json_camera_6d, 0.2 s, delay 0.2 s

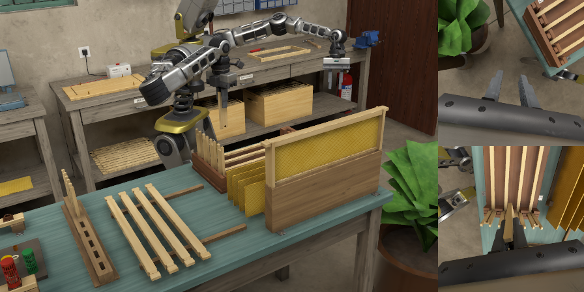R 14 -154 1548, 6 91 41, 72 25 -65, 9. L 497 -255 1805, -2 99 15, -96 -6 28, 30. Base. Camera 801, -6 -90 -42
{"right": {"position": [0.014, -0.154, 1.548], "rotation": [0.694, -0.335, 0.637, 0.718, 0.251, -0.649], "gripper": 0.009}, "left": {"position": [0.497, -0.255, 1.805], "rotation": [-0.289, 0.140, -0.947, -0.957, -0.064, 0.282], "gripper": 0.030}, "base": [0.000, 0.000, 0.000]}

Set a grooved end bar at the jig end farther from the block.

{"right": {"position": [0.091, -0.172, 1.612], "rotation": [0.350, -0.413, 0.841, 0.935, 0.094, -0.343], "gripper": 0.000}, "left": {"position": [0.497, -0.255, 1.805], "rotation": [-0.289, 0.139, -0.947, -0.957, -0.064, 0.282], "gripper": 0.030}, "base": [0.000, 0.000, 0.000]}
